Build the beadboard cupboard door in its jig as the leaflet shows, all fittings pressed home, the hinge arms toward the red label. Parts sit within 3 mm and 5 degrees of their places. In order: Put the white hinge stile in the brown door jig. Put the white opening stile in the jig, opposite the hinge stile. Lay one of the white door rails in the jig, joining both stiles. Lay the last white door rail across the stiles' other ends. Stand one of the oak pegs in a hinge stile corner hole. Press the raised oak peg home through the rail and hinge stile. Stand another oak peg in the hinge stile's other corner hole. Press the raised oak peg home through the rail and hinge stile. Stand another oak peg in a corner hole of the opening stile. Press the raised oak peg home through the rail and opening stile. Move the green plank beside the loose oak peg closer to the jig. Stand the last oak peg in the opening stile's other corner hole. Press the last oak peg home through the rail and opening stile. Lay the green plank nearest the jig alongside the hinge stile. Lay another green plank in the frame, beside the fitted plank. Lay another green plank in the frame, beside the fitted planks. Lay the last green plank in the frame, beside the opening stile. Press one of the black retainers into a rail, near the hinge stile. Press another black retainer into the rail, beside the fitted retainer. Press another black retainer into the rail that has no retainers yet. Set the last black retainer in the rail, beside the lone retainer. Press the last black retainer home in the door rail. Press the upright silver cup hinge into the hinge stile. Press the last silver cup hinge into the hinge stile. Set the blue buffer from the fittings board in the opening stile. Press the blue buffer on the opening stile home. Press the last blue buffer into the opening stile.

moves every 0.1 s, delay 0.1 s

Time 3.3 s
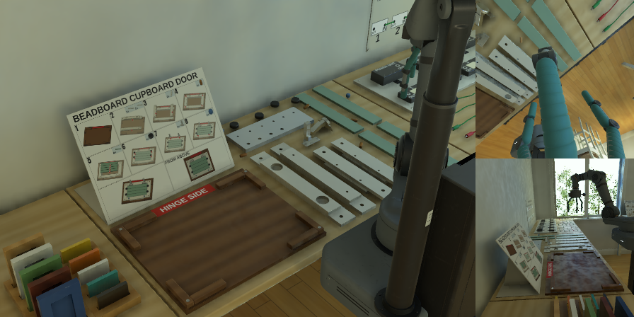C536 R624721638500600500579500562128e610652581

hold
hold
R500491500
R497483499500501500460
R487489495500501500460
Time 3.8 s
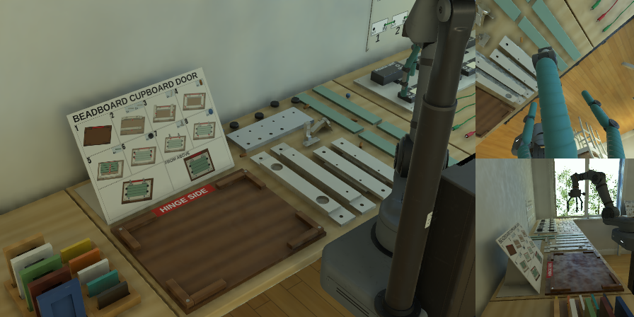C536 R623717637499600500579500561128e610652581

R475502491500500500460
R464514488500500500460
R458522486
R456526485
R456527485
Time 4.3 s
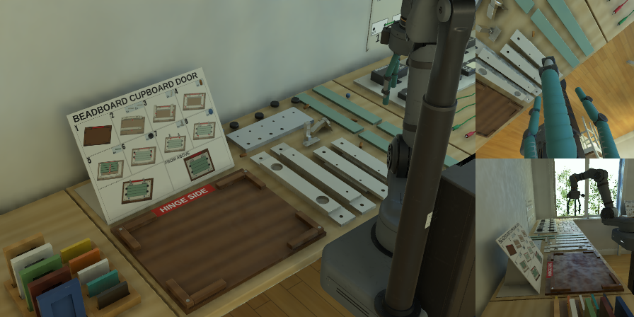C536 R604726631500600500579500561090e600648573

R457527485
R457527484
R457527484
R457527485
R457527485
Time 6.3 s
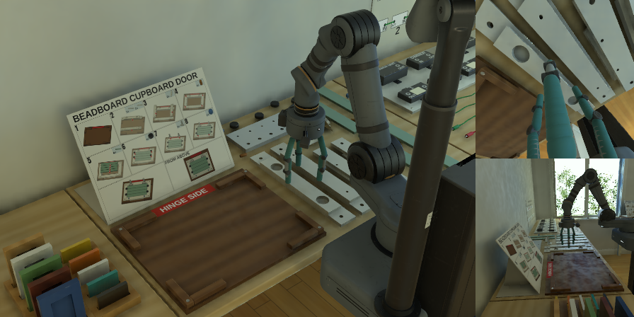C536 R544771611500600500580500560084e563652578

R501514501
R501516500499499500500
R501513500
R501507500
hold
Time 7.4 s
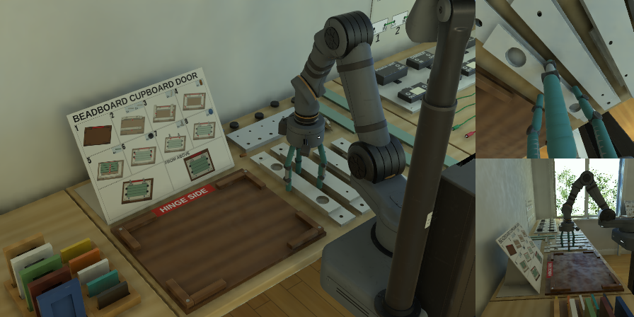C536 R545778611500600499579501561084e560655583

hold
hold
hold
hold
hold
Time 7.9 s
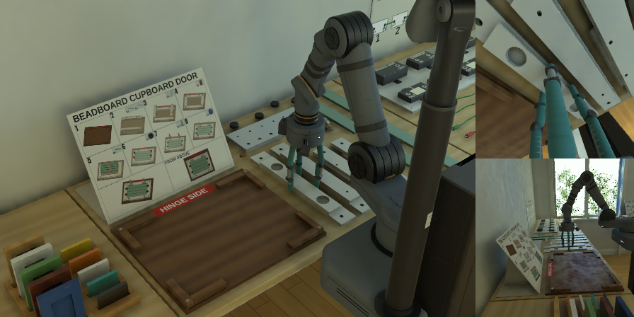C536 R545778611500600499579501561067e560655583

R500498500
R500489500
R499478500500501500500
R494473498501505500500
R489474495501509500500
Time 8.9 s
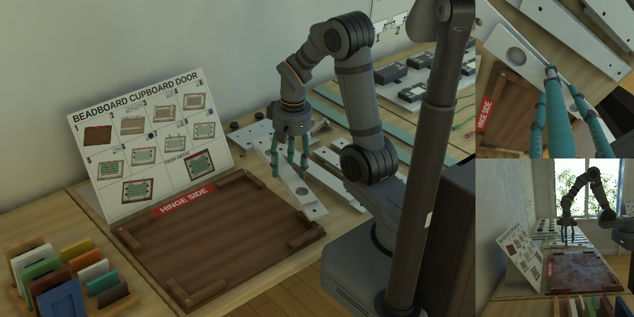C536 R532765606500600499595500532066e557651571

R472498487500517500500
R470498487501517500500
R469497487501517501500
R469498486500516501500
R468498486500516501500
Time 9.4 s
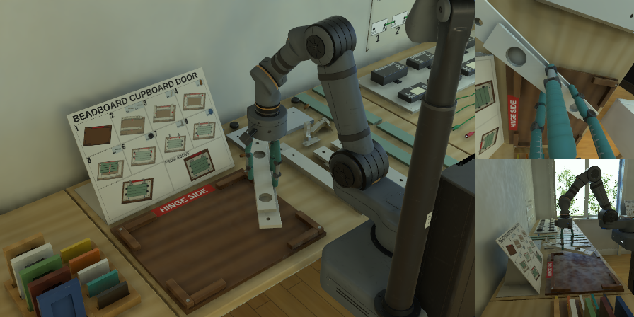C536 R516764599500600500600500499066e546652567

R468498486501517500500
R467498485501517500500
R468499485501517500500
R468499486500517501500
R469500487500517501500
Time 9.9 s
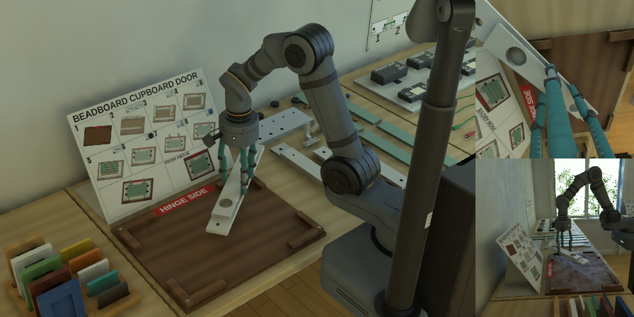C536 R496764591501600500593499463066e534655562

R470500487501517501500
R471500487501517501500
R473500487501517500500
R475500489500517500500
R476501489500517501500
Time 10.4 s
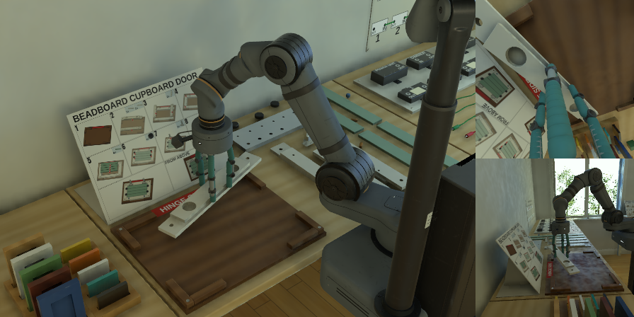C536 R482764585502600501578499437066e523659558

R477502490501517501500
R480504491501516501500
R487509494501510501500
R494514498500504501500
R499509499
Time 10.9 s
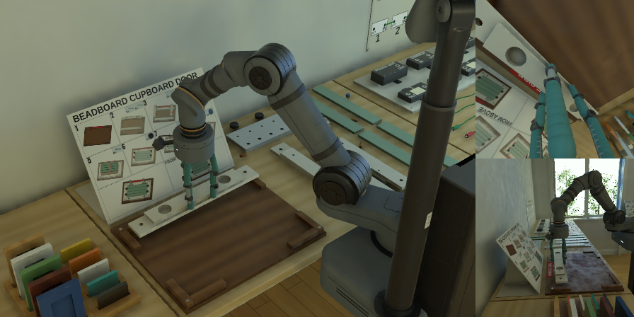C536 R473769581501600501561500421066e516663556

R501503500500500500500
R500499500
hold
hold
hold
R500500500499500500500
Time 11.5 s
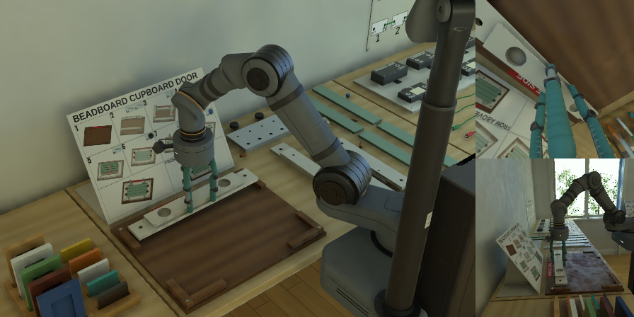C536 R473770581501600501561500421066e515663556

R500503500
R499504500
R499503499
R498501498
R499502499499500501500
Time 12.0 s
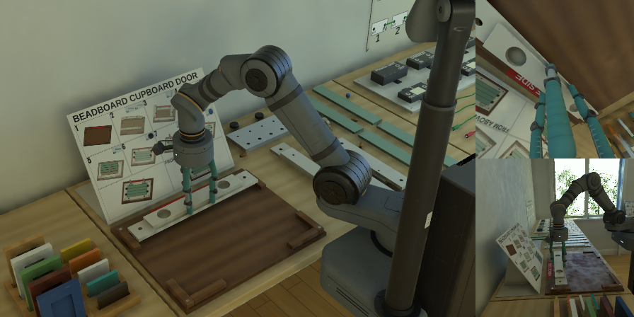C536 R473771581501600500561499421066e514664557

R500503500
R500504501499500501500
R499505501
R499506501
R499505501
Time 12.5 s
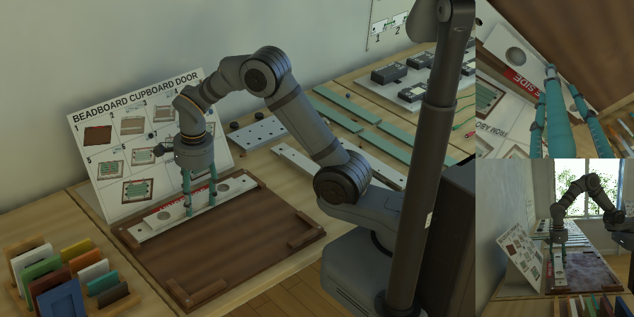C536 R473774581500600499561499421066e514666558

hold
hold
R500500500
hold
R500500500500500500510
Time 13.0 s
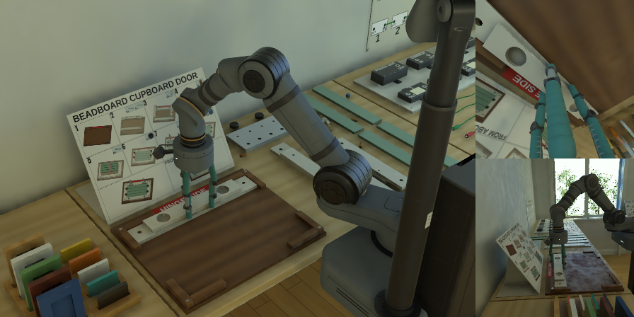C536 R472775581500600499561499421066e513666559

R500500500500500500509
hold
hold
R500498500
R500490500
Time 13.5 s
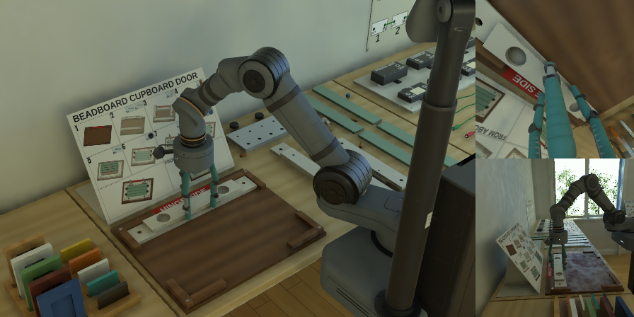C536 R472774581500600499561499421076e513666558

R501482501500499500508
R508481504500495499500
R515485507500490499500
R522491511500486500500
R526495513500483500500
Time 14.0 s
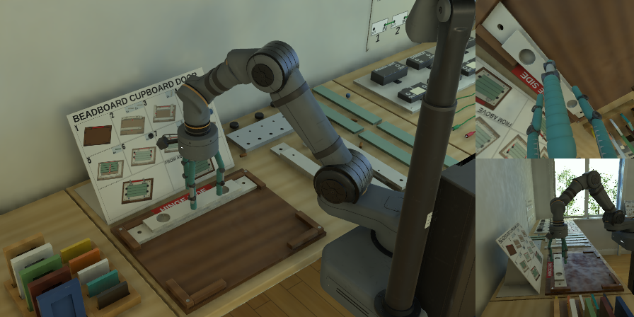C536 R478767584500600499571500430084e520661559

R530497514500483500500
R531498516500483500500
R534499517500483499500
R536499517500483499500
R537498518499483499500
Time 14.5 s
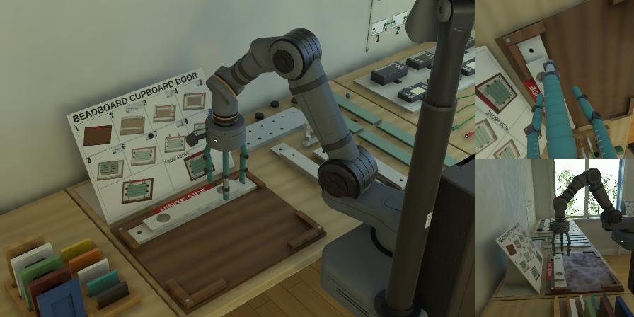C536 R496766593500600500590500457084e532656563

R538498519499482499500
R539499520500483500500
R540500520500483500500
R540500519500483499500
R539500519500483499500
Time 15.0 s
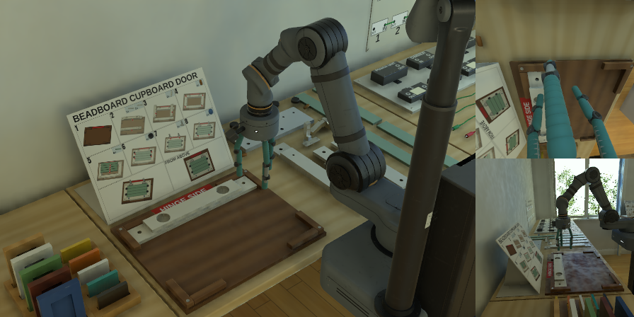C536 R518765603500600499599500489084e547653569

R539500520500482499500
R539500520500482500500
R539500519500483500500
R537501518500483499500
R535501517500483499500
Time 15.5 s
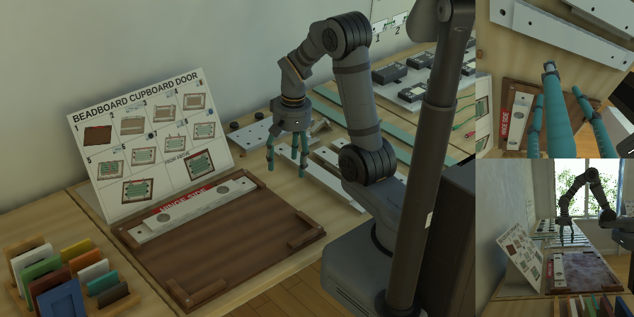C536 R541765614500600499597501526084e560652576

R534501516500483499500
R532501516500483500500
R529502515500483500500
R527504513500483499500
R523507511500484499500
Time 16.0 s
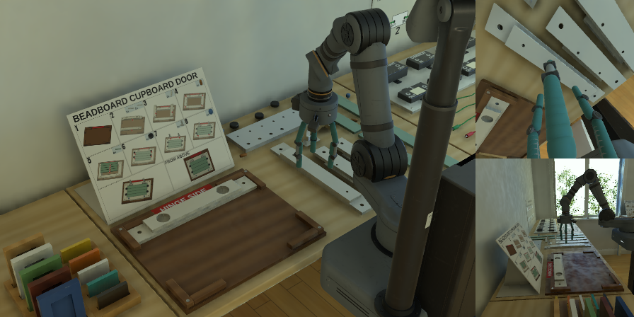C536 R557767621500600499583500556084e571652581

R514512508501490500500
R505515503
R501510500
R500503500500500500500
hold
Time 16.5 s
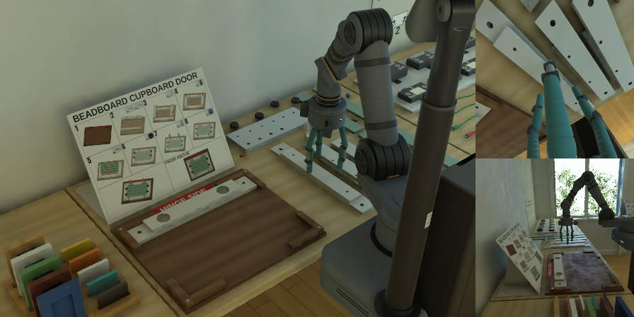C536 R560771623500600499579500561084e572654585

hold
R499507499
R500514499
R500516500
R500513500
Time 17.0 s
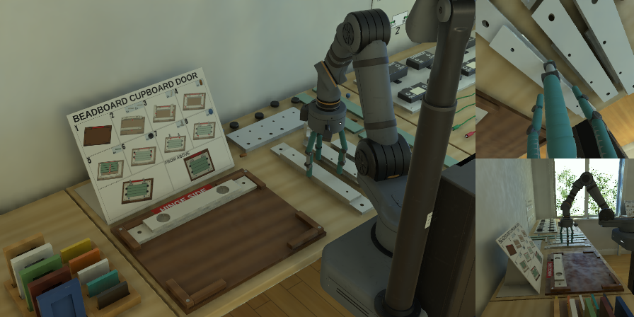C536 R560776623500600499580500561084e571656589

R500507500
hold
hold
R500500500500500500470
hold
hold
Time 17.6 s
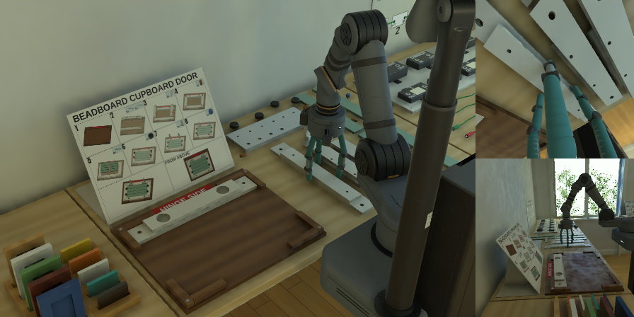C536 R560778623500600499580500561079e570657590

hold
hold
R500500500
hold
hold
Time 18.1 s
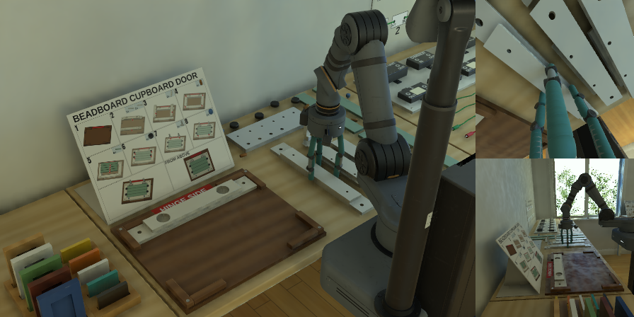C536 R560778623500600499579500561067e570657590

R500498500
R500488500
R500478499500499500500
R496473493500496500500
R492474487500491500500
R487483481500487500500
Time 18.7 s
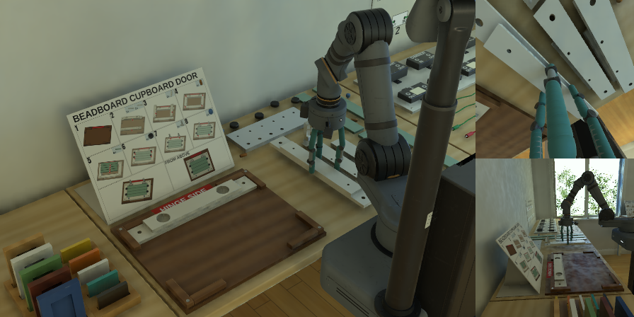C536 R559769621500600500577500564067e572652581

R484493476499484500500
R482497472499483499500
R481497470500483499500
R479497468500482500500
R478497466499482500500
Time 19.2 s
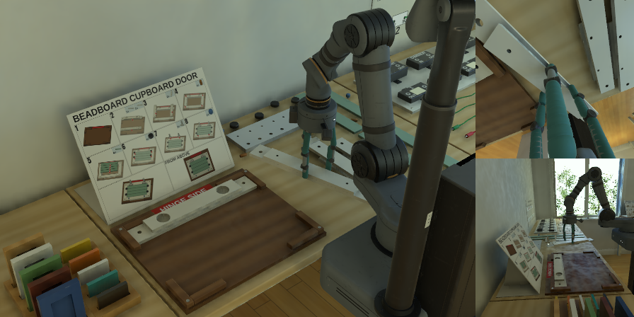C536 R549765607501600501553499585066e568649570

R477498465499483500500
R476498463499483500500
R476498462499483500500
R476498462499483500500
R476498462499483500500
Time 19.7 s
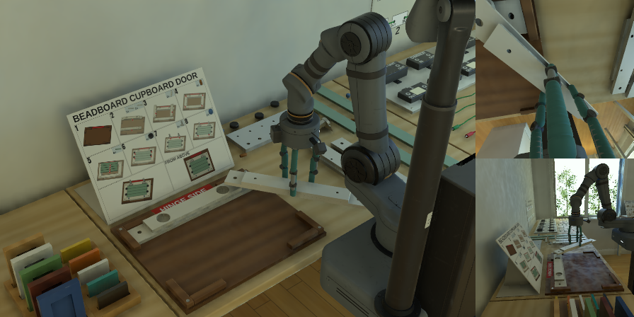C536 R536764587501600501522499597066e563647558

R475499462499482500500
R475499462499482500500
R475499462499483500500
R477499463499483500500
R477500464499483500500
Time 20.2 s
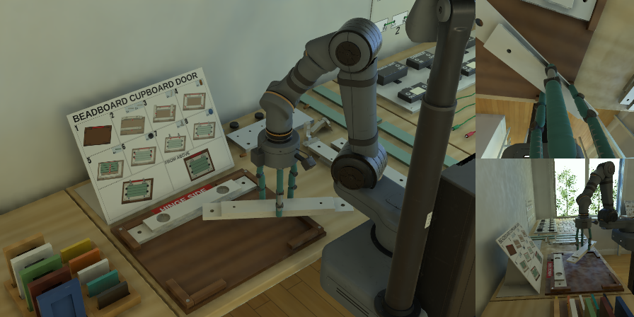C536 R521764564502600501485499599066e557647549

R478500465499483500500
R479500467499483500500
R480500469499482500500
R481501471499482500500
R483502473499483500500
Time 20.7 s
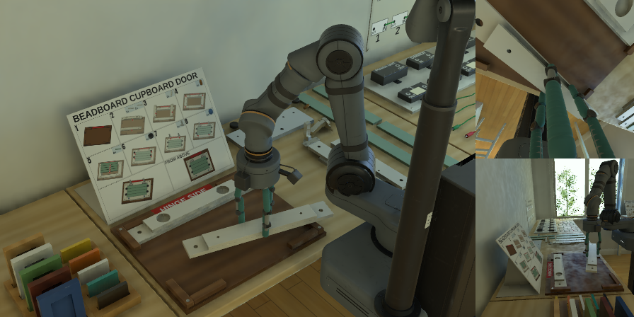C536 R510764547502600501453500588066e547647542

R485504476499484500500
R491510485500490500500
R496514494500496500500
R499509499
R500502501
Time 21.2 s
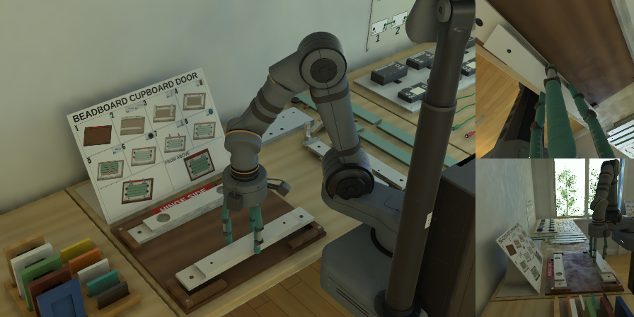C536 R505769540503600501439501580066e539649539

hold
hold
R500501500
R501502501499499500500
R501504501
